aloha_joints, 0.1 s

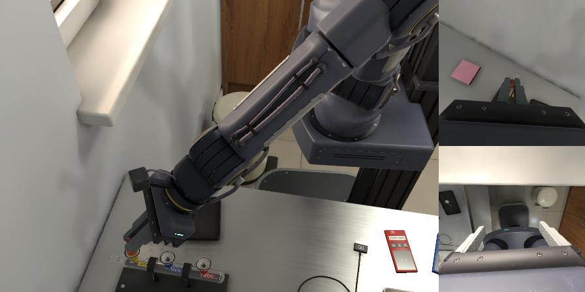R joints -51 24 -9 70 -11 99 42, 377 3 388, 0 0 -100, 0 -100 0, 110. L joints 61 15 20 107 3 7 -34, 454 540 140, 63 23 -74, 35 -94 0, 8. Torso joints 534. Camera 276 886 777, 6 -66 -75, -100 -9 -1
[1.070, 0.265, 0.356, 1.867, 0.058, 0.121, -0.596, 0.07, -0.890, 0.425, -0.149, 1.225, -0.196, 1.735, 0.738, 1.00, 0.534]

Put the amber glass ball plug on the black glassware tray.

[1.065, 0.238, 0.354, 1.862, 0.061, 0.152, -0.588, 0.00, -0.890, 0.424, -0.149, 1.226, -0.196, 1.734, 0.738, 1.00, 0.534]
